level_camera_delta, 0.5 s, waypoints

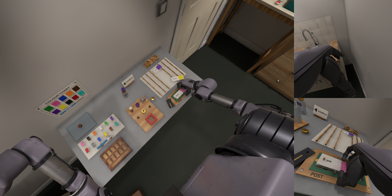R 253 865 391, -14 98 -11, -56 1 83, 18, tips 16 23 108, 23 68 110, 5 45 63, -12 43 56, -28 40 51. L -526 552 -87, -38 91 18, 61 10 79, 96, tips 15 12 123, 26 -105 124, 5 -106 125, -16 -106 122, -40 -102 103. Base. Camera 887, 0 93 36, 100 0 0

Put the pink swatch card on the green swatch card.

R500504500499499501485t501505498i500495498m500500500r500499501l500500500 B500500500
